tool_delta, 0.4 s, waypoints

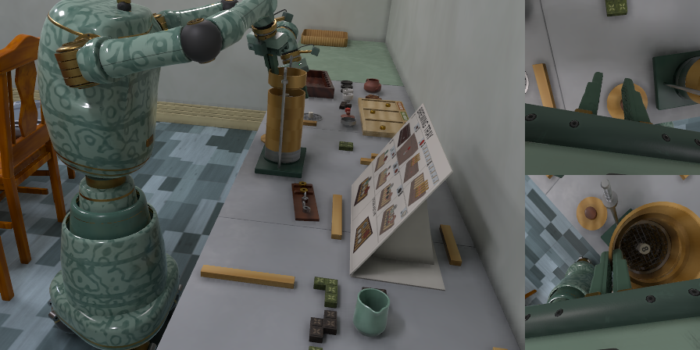R 47 336 1386, 23 93 30, 79 1 -62, 4. L 158 463 1565, 34 92 -18, -48 1 -88, 28. Base. Camera 618, 2 44 90, 100 -4 0

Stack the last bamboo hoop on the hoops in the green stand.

R492501523501500500496 L500500500 B500500500
